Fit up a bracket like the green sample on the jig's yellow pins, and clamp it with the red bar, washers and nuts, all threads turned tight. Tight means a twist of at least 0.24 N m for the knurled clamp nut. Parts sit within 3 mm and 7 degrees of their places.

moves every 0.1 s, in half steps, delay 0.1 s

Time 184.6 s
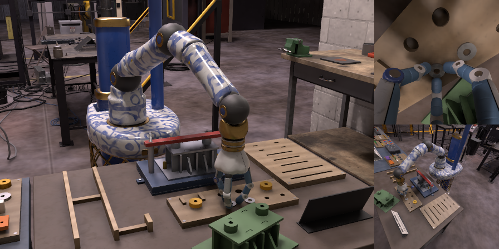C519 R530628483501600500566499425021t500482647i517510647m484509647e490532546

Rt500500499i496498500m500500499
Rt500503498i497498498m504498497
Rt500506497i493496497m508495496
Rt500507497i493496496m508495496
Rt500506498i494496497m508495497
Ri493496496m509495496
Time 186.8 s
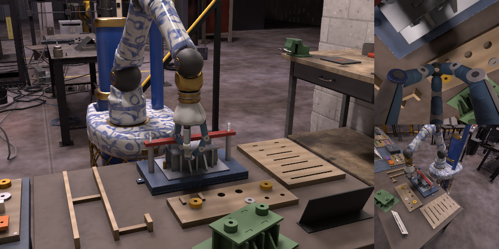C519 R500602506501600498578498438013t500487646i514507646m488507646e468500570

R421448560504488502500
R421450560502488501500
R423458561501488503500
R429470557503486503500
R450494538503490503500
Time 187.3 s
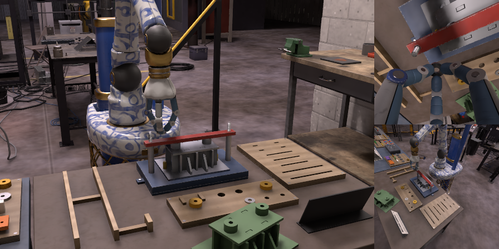C519 R480590522501600498584498446013t500487646i514507646m488507646e452490590

R475516518502494501500
R491518505502496501500
hold
hold
hold
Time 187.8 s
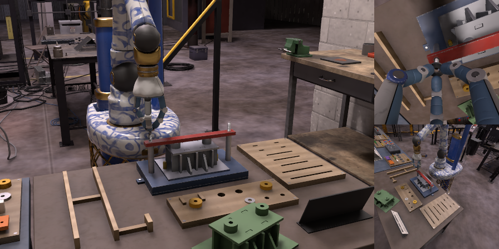C519 R473591527500600499587499452013t500487646i514507646m488507646e449489594

hold
R501504498
R501508498
R501510498
R500510500
R500510500
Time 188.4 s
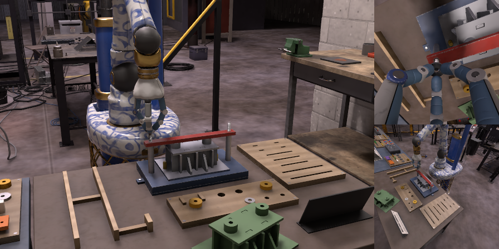C519 R473593527500600499587500452013t500487646i514507646m488507646e449489593

R500512500
R500512500
R500510500
R500510500
R500510500
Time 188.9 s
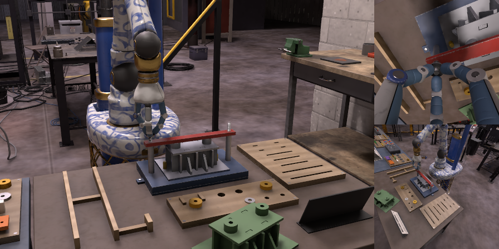C519 R473596527500600499587500452013t500487646i514507646m488507646e450489592

R500510500
R500510500
R500510500
R500510500
R500510500
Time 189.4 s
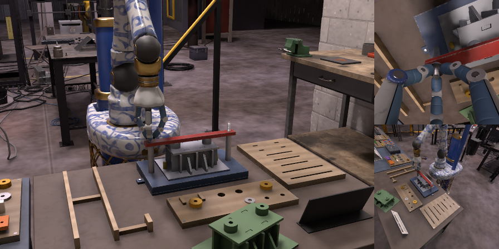C519 R473599527500600499587500452013t500487646i514507646m488507646e451490590

R500508500
R500506500
hold
hold
hold
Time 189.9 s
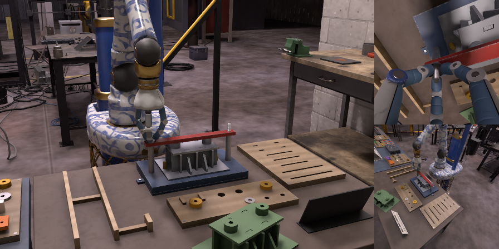C519 R473600527500600499587500452013t500487646i514507646m488507646e452490589

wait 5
Rt500506497
R498498499t500500498i497499497m503498497
R498496499t500491500i505504500m494503500
R500494500t500487501i509506501m489506501
R500482500t500487502i510506502m488507502
R500470500t500493501i507504501m493505501
R499464502m497502500
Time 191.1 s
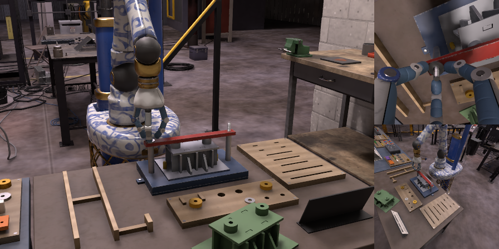C519 R473598526500600499587499452032t500476646i521512646m479511647e451490590

R500466500i501501500
R501478498
hold
R500500500
hold
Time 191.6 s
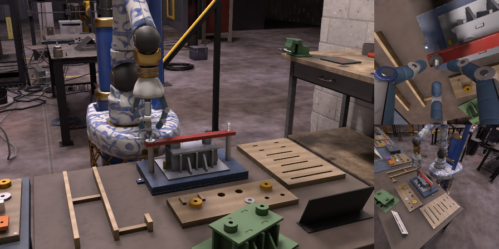C519 R473592527500600499587499452038t500473647i524514646m477513647e449489593

R500498500
R508488497
R520480489t500502500i498499500m502499500
R548490472t500503499i497498499m504498499
R577508456t500506498i492496497m508495497
R591524447t500501500i499500500m501499500
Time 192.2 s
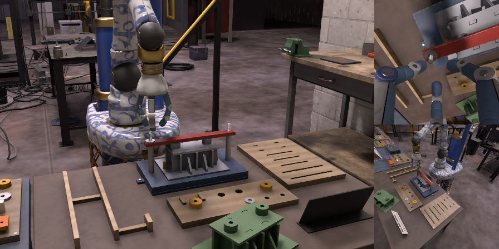C519 R478589524500600499587499451035t500475647i522513646m478513647e451490591

R594532446t500503499i497498499m503498499
R596534447t500498501i503501502m497502502
R597536445
R597536445
R594536446
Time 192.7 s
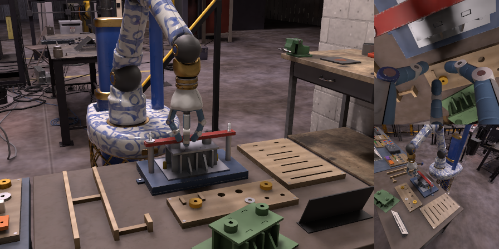C519 R502597510499600500587501452031t500476646i520512646m480511646e466498573

R596534447
R597536445
R596538447
R593542448
R585552451
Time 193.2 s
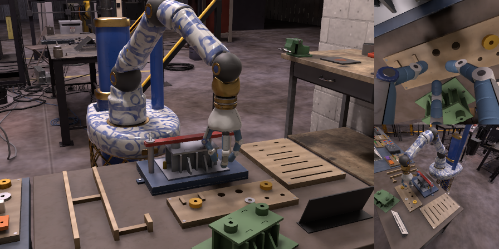C519 R527606496500600500587501451032t500476646i521512647m479512647e483515557

R571562458
R546558473
R521544487
R506524496
hold
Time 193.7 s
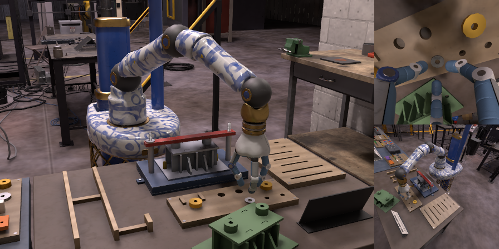C519 R543620488500600500587500451032t500476646i521512647m479512647e494534548

R500500500500500500500
hold
hold
R498508499
R498518499
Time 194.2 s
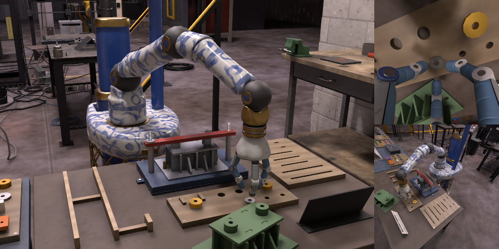C519 R543621488500600500587500451032t500476646i521512647m479512647e494535548

R500528500
R500530500
R500524500
R500518500
hold
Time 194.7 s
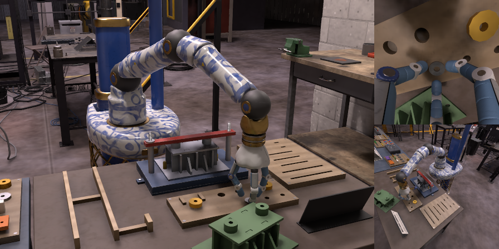C519 R543627488500600500587500451032t500476646i521512647m479512647e495537547

hold
hold
Rt500505500i495498500m505497500
hold
Ri495497500m505497500
Rt500505500i495497499m505497499
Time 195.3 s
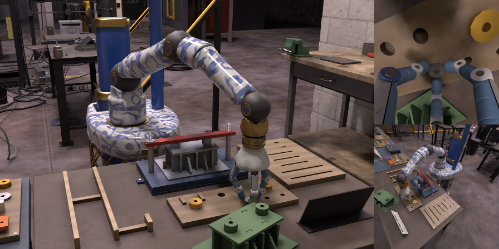C519 R543628488500600500587500451026t500479646i518511647m482510647e495538547

Rt500504500i495497500m505497500
Rt500504500m505497500
Rt500501499i499499499m501499499
Rt500505499i494496497m507496497
Rt500507497i490494495m510495494
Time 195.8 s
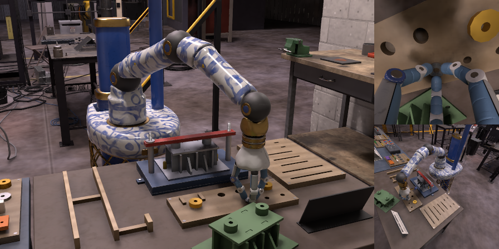C519 R543628488500600500587500451013t500486646i513507646m487507646e495538547

Rt500508497m510494495
Ri489494494m511494494
Rt500507497m512494494
Ri489494494
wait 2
R498486504
R497468512
R494444536
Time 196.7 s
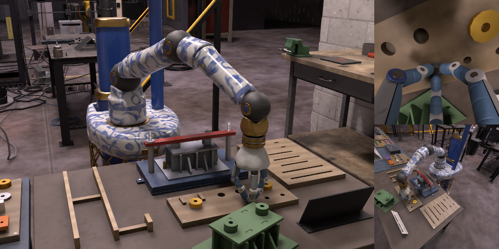C519 R543627488500600500587500451013t500486646i513507646m487506647e495537547

R491432563
R489430584
R487436594
R485438598
R486438600
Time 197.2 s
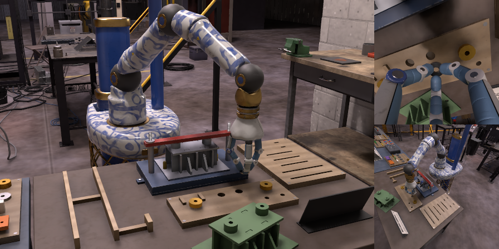C519 R541612504501600499587499451012t500486646i513507646m487506647e489517560

R486440600
R487440599
R487440599
R486440600
R486446600
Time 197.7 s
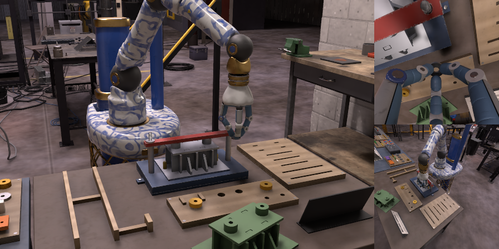C519 R537596530501600499587499451012t500486646i513507646m487506647e479501578

R487460594
R492488566
R495514533
R500518511
hold
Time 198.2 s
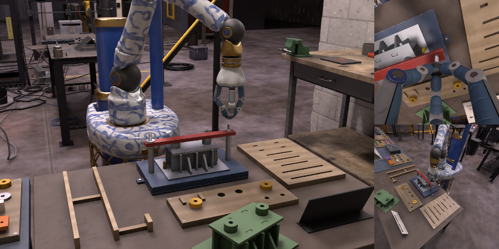C519 R534590550500600499587499451012t500486646i513507646m487506647e470494589

R499500502
hold
hold
R501504498
R502508496
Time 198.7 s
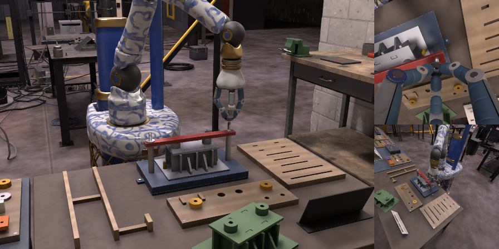C519 R534591550500600500587500451012t500486646i513507646m487506647e471494588

R501510498
R500510500
R500510500
R500510500
R500512500
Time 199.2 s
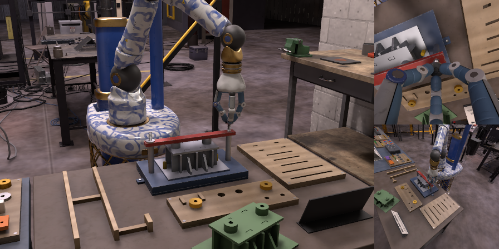C519 R534594550500600500587500451012t500486646i513507646m487506647e472495588

R500512500
R500510500
R498510499
R498510499
R500510500
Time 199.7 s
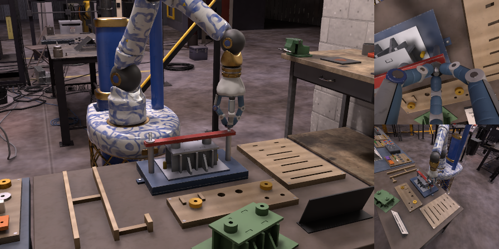C519 R534597550500600500587500451012t500486646i513507646m487506647e473495587

R500510500
R500510500
R500510500
R499508502
R499506502
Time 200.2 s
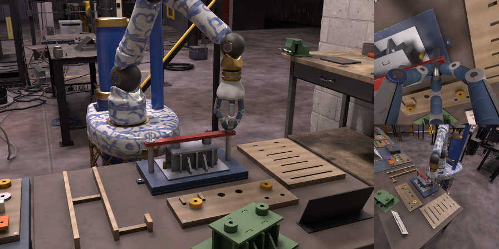C519 R534599550500600500587500451012t500486646i513507646m487506647e474496586

R500502500
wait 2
R500498500
Rt500503498i494497496m506498496
R500496500t500494500i503503499m497503499
R498494499t500488500i509506500m490507500
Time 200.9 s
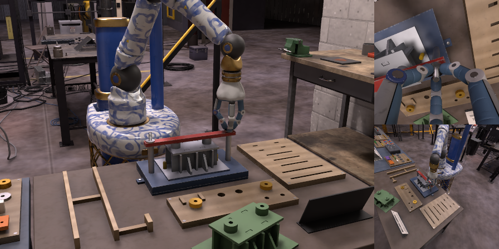C519 R534600550500600500587500451013t500486646i513507646m487506646e474496586

R498482499t500487501i511507501m488508501
R500470500m491506501
R499464502i504503501
R500466500t500499500m499501500
R500478500
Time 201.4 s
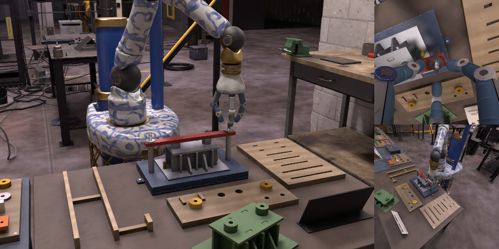C519 R534593550500600500587500451038t500472647i523513647m477514646e472495587

Rt500501500
hold
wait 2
R502490496500496500500
R507482488500488500500t500497500i502501500m498501500
R516492466500476500500t500496500i503502500m496502500
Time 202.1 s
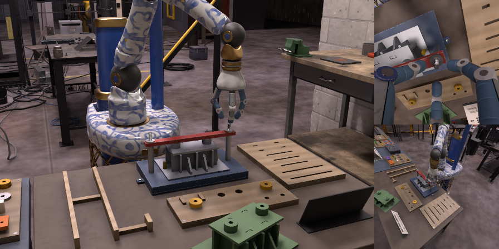C519 R534591549500600500588500452038t500473647i523514647m477514647e471494588

R528512442500468500500t500496500e537522468
R539532423500464500500
R544546414498462499500m499500500
R544552410499462497500
R544554410499462497500
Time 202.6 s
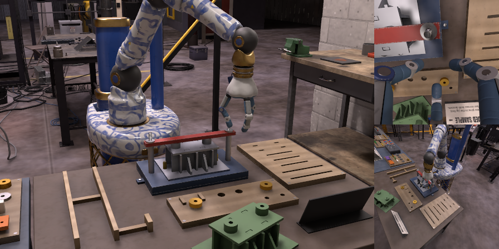C519 R542595534500600500598500479046t500469647i526516647m473516647e481502578

R546554411498462499500
R546554411498462499500
R541558417499464497500
R534560429499466497500
R523552455497472497500
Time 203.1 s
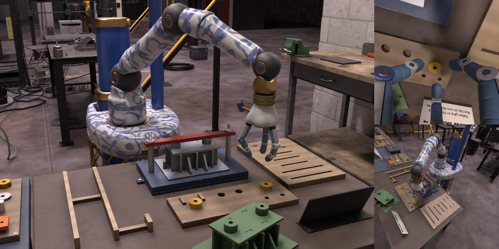C519 R554609511500600501599500512046t500469647i526516647m473515647e494521560

R513540479496480498500
R505520493
R501508498
R498500499501500498500
hold
